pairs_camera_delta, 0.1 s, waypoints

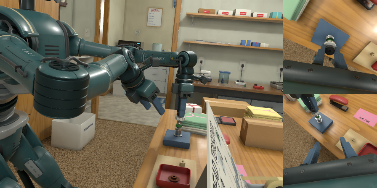R 41 45 848, 47 65 59, 64 21 -74, 56. L 154 73 1029, -8 98 19, 9 20 -98, 25. Base. Camera 380, 9 -98 -19

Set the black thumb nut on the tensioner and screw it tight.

R: position x=+0 y=+0 z=+0 rotation rx=+0.1 ry=-0.5 rz=-0.4 | L: position x=-1 y=+0 z=+1 rotation rx=-2.3 ry=+32.2 rz=+6.5 grip=-13 | base forward=+0 left=+0 turn_left=+0.0
